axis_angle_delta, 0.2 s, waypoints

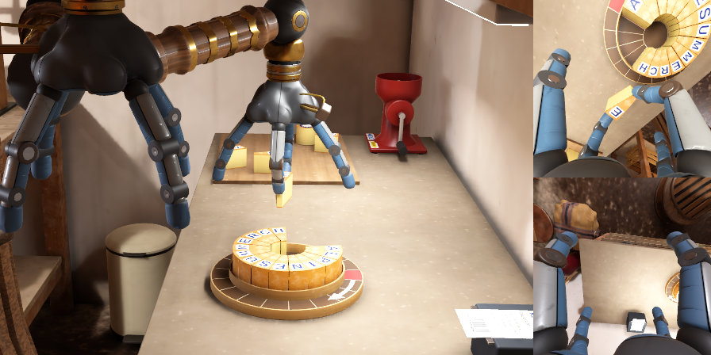R 757 -201 310, 0 0 -100, 0 100 0, 195, tips 0 -110 179, 109 0 179, 0 109 179, -109 0 179. L 553 355 139, 0 1 -100, 51 -86 -1, 55, tips 0 38 179, 120 0 176, 0 -37 179, -116 0 177. Base. Camera 1370 -680 573, -60 73 -31, 77 64 1

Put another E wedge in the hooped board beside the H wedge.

right position: 0.0 0.0 0.0; rotation: -0.36 -0.93 0.09 0.1; ring: 0.0 0.0 0.0
left position: 4.5 -3.5 -0.1; rotation: -0.20 -0.56 -0.80 1.2; gripper: 4.0; thumb: 0.0 -0.8 -0.3; index: 0.0 0.0 0.0; middle: 0.0 1.0 -0.4; ring: 0.0 0.0 0.0
base: 0.0 0.0 0.0
